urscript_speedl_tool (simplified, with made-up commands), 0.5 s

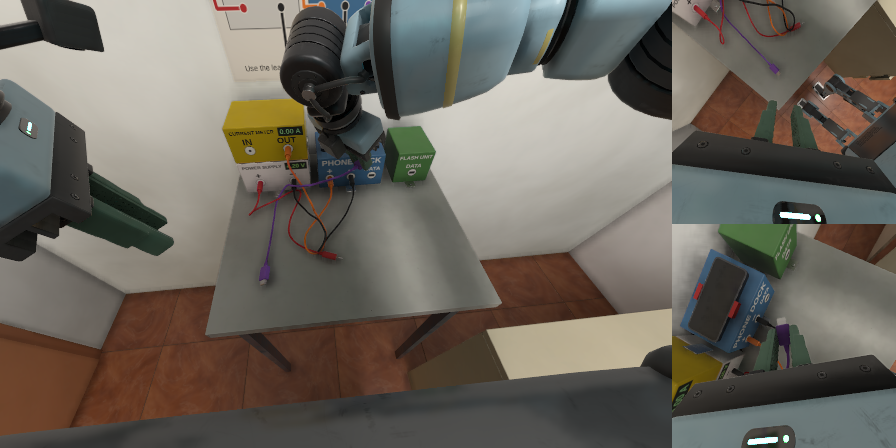R 47 281 374, 33 88 34, 70 1 -71, 17. L -179 186 137, 23 96 16, 57 0 -82, 21. Base. Head -5 52. Camera 425, 0 79 62, 100 0 0

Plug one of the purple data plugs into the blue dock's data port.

right: speedl(in_tool([0.032, -0.002, 0.093, 0.33, 0.00, -0.62]), a=5)
right: rq_move(254)
left: speedl(in_tool([0.001, -0.004, 0.004, -0.05, 0.04, 0.18]), a=5)
left: rq_move(205)
set_base([0.000, 0.000, 0.000])
set_head([0.00, 0.00])
